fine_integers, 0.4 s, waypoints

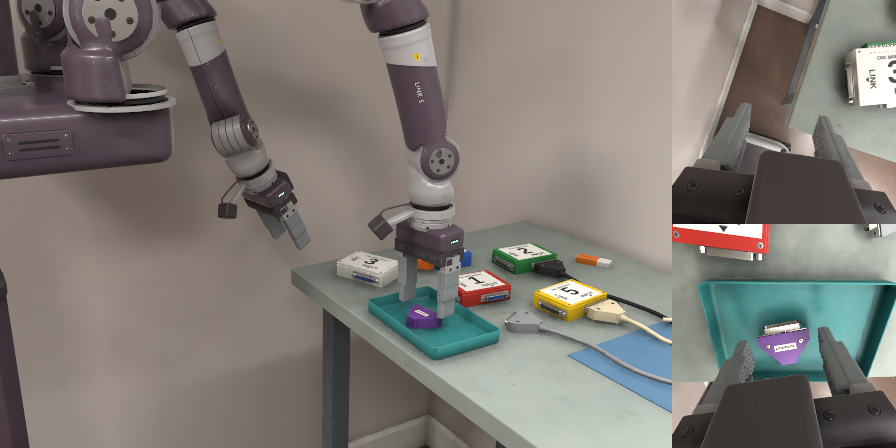R 457 -322 40, 1 0 -100, 16 -99 0, 68. L 384 -9 61, 47 6 -88, 16 -99 1, 66. Camera -143 -1059 471, 49 82 -31, 86 -51 1
45729,-32179,3963,31273,2508,125,6790,38394,-867,6122,-30111,-2439,-7610,6590

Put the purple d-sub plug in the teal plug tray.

45710,-32219,10028,31282,2508,93,6790,38368,-856,6142,-30114,-2439,-7616,6590
